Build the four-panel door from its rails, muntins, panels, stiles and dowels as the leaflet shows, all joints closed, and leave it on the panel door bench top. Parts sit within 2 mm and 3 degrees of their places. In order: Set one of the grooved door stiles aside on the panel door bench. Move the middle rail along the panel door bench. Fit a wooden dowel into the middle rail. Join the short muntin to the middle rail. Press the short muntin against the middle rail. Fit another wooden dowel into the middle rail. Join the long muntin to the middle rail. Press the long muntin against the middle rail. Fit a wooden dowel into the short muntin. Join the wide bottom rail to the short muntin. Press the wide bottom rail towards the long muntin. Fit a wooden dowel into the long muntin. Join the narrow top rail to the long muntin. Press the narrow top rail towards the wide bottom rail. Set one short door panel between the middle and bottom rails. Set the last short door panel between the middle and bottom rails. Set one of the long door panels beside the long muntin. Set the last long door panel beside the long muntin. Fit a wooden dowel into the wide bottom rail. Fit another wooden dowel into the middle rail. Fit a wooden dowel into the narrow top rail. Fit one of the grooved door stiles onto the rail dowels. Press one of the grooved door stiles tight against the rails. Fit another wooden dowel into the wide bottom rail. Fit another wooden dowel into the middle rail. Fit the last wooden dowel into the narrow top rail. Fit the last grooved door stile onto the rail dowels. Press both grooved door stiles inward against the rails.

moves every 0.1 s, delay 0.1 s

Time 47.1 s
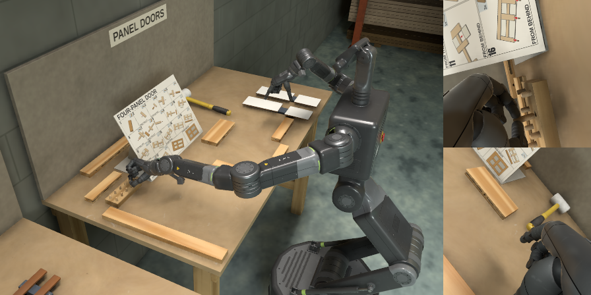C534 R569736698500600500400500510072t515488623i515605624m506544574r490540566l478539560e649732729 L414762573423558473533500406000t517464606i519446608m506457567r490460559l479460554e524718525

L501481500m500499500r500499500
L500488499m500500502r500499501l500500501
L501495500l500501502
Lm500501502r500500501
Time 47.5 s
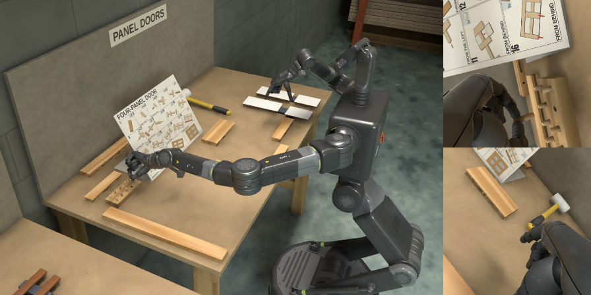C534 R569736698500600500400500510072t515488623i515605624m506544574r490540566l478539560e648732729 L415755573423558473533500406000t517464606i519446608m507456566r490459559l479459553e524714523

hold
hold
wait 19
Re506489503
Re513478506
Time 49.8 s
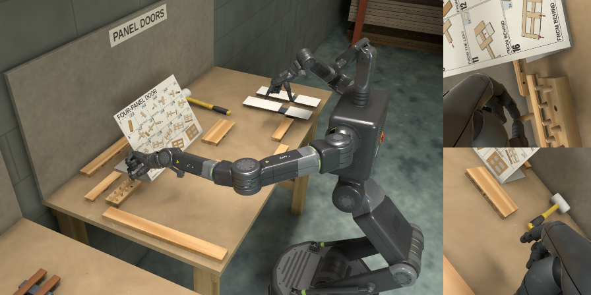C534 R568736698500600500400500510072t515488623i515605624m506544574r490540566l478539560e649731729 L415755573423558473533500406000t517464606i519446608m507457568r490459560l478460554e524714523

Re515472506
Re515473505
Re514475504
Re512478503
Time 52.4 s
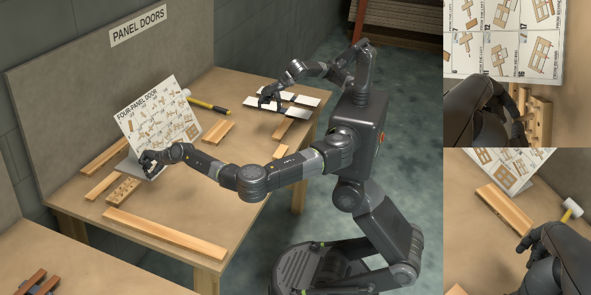C534 R554743676497599489402499519043t515504625i515579626m506544574r490540566l478539560e631719730 L434755576442579479546510412000t517464606i519446608m507457568r490459560l478460554e530713511

R481512453494506502500t500511500i500495500 L537498504512493485500t501496498i501503499m500499499
R481512453494506502500t500512500i500495500 L538498504512493486500r499499499l500499499
R481513453494505503500t500511500 L538498504512493486500i501504498m500499498l500499498
R480512454493505503500t500510500 L538498504512493485500i500504498r500499498
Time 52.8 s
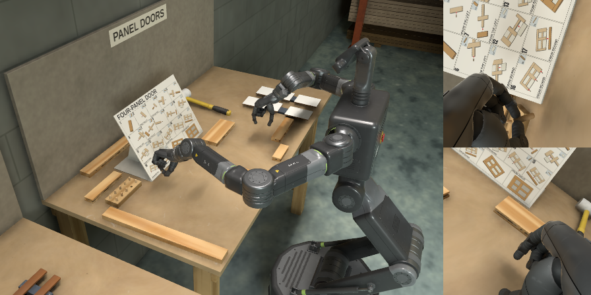C534 R546747659494598482404499526029t515514624i515572626m506543574r490540566l478539560e616724724 L448755578458590487556514418000t518464606i519446608m507456567r490458560l478460554e533713506

R479512454493505502500t501505499i501491498m500500499l500501499e460514471 L538498504512493485500m500500498
R478512455494506502500t499500500i500499500m500501500e462513469 L537498504512493485500r500500499
R477512455494506503500t500501500i500499500m500500501e464513466 L538498505512494486500
R476512455494505503500t500509499i500494499m500500499r500500499l501500499 L538499505512494486500
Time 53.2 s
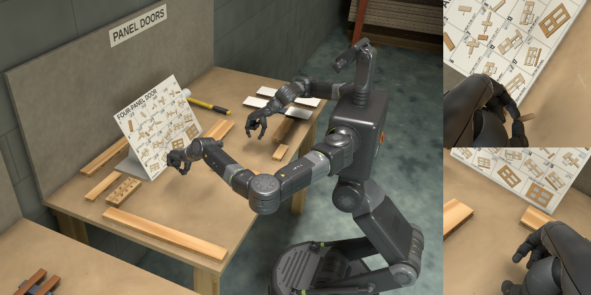C534 R537753640489596474406499534017t515523624i516565625m506544574r490540566l478539559e600730712 L464755580478597501567516427000t518464606i519446608m507456565r490458558l478459553e537712500

R477511457494505502500t500501500i499502500m500499500r500500501l501500500 L538499504512493486500t500498499i500502499m500500501r500500501
R478512459494505502500t500500501m499500500 L538499504512493485500i500503499m500500502l501500501
R482515466495505502500t500497501m500500501r500500501 L538501504512493485500r500501502
R487517475496503502500 L538503504512493485500m500500502l501501502
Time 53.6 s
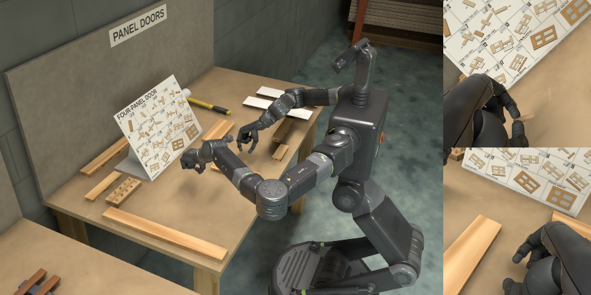C534 R527758621485593467409500541015t515525624i515567625m506543574r490540566l479539559e588737697 L479755583496598517576514437000t518464606i519446608m507456565r490458558l478459553e543712493

R494519487i500501500e498510489 L538506504512493486500
R498519495499501501500e502508496 L539508505512493486500
R500516499 L538512505512494486500
R501512500 L537515504512494486500
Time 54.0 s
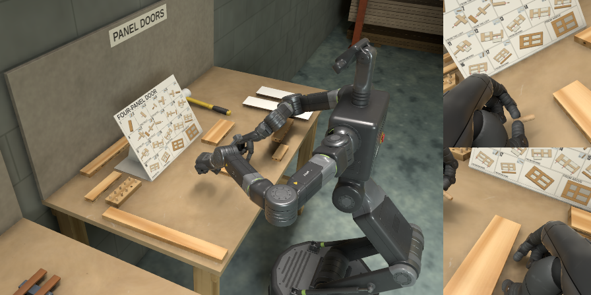C534 R523766614483592464410500543017t515524625i515569625m506543574r490540566l479539559e586741691 L495757585512593534584508447000t518464606i519446609m507456567r490459560l479460554e549712488

R501506500 L531518504510495488500
R501502501 L525520505508496491500
L517523506504498495500
L510525506502499498500
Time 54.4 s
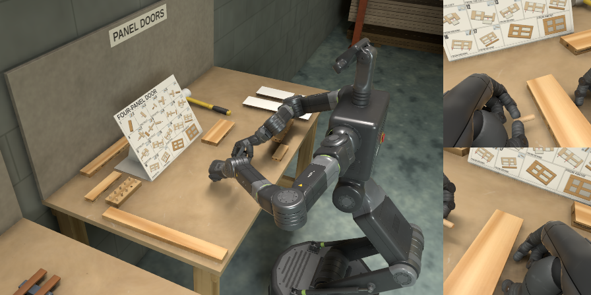C534 R523769613482592464410500544017t515524625i515569625m506543574r490540566l479539559e587743690 L508764588524584549589501454000t518464606i519446609m507456567r490459560l479460555e554712484

L505521507
L503517505
L502509503
hold
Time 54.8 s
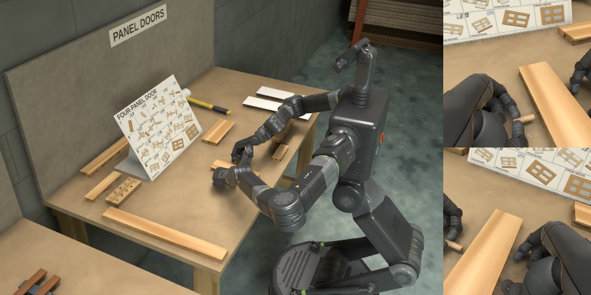C534 R523769613482592464410500544017t515524625i515569625m506543574r490540566l479539559e587743690 L511774590525583550589500455000t518464606i519446609m507456567r490459560l479460555e552715485

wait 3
R501499501
R501499502 L501498501
hold
hold
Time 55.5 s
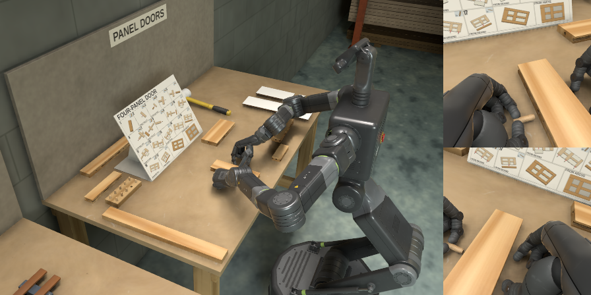C534 R523769614482592464410500544017t515524625i515569625m506543574r490540566l479539559e587743691 L511774590525583550589500455000t518464606i519446609m507456567r490459560l479460555e552715485

Lt500499500i501503498m500500501
hold
hold
R501500499 L502499502500499500500
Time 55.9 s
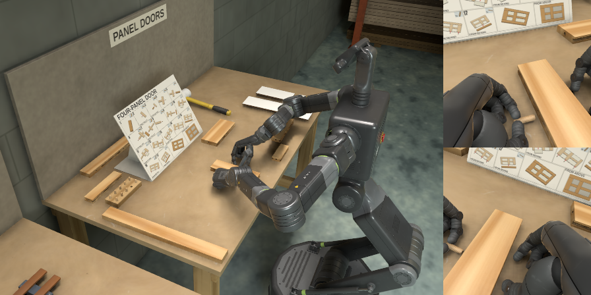C534 R523769614482592464410500544017t515524625i515569625m506543574r490540566l479539559e588743691 L511774590525583550589500455000t517464606i519447608m507456568r490459560l479460555e552715485

R500501498499501500500 L502499503500498499500
R500501498 L502499503500497499500
R499500498 L502499503
L503499503500499500500e498497501
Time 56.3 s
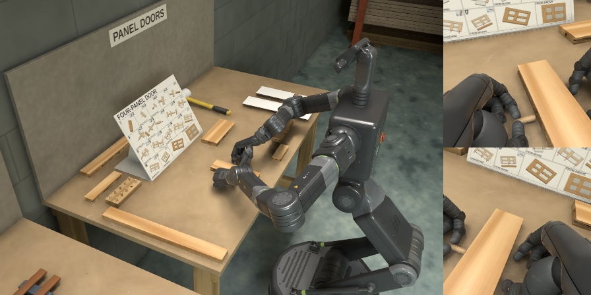C534 R523770613482591463410500544017t515524625i515569625m506543574r490540566l479539559e587744690 L511774591524582551591500458000t517465606i519447608m507456568r490459560l479460555e552716486

L503499504
R501499500 L502498504
hold
L502499503
